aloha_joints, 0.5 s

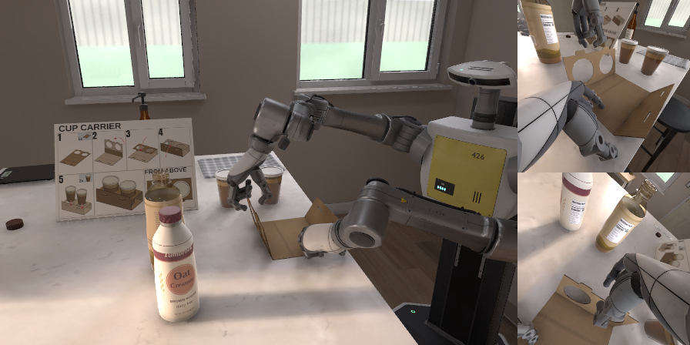R joints 99 46 -80 73 85 -86 70, 784 -191 113, -24 10 -97, 89 -37 -26, 17, tips 16 27 123, 18 74 124, 7 47 80, -11 43 72. L joints 78 35 -56 78 112 -64 15, 671 -51 18, -53 -36 -77, -62 78 7, 52, tips 11 -3 134, 19 -96 135, 7 -47 80, -11 -44 71. Torso joints 585. Base. Camera 1289 545 540, -54 -76 -35, -81 58 -1
[1.356, 0.604, -0.972, 1.359, 1.956, -1.116, 0.266, 0.50, 0.011, -0.003, 0.134, 0.019, -0.096, 0.135, 0.007, -0.047, 0.080, -0.011, -0.044, 0.071, 1.729, 0.806, -1.389, 1.273, 1.477, -1.501, 1.219, 0.17, 0.016, 0.027, 0.123, 0.018, 0.074, 0.124, 0.007, 0.047, 0.080, -0.011, 0.043, 0.072, 0.585, 0.000, 0.000, 0.000]

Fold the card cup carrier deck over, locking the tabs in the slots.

[1.360, 0.590, -0.986, 1.341, 1.957, -1.137, 0.268, 0.52, 0.011, -0.003, 0.133, 0.013, -0.101, 0.134, 0.007, -0.047, 0.080, -0.011, -0.044, 0.071, 1.710, 0.810, -1.391, 1.297, 1.465, -1.489, 1.237, 0.17, 0.016, 0.027, 0.123, 0.017, 0.074, 0.124, 0.007, 0.047, 0.080, -0.011, 0.043, 0.072, 0.584, 0.000, 0.000, -0.001]
